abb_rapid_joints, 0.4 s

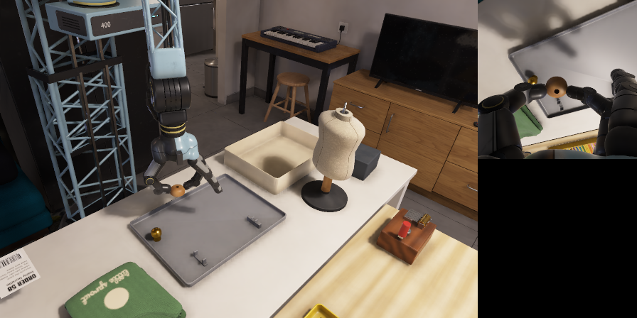R joints 22 56 -3 108 15 15 -91, 633 -226 128, 1 0 -100, 60 80 0, 31, tips 0 -30 158, 30 101 174, 0 25 160, -30 104 172. Torso joints 753. Camera 1141 -762 717, -43 71 -55, 84 54 4
MoveAbsJ [21.8,56.4,-3.1,107.7,15.5,15.5,-91.2], vmax, fine, tool0;
g_MoveTo 31.4;
Set_thumb [0.0,-29.7,158.1];
Set_index [30.3,101.0,173.6];
Set_middle [0.0,25.0,160.3];
Set_ring [-30.3,104.3,171.8];
Set_torso [753.4];

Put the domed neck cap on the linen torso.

MoveAbsJ [12.7,50.8,-4.7,107.7,13.7,21.0,-87.4], vmax, fine, tool0;
g_MoveTo 16.8;
Set_thumb [0.0,-23.7,156.1];
Set_index [30.3,97.0,175.7];
Set_middle [0.0,15.9,156.3];
Set_ring [-30.3,94.3,176.2];
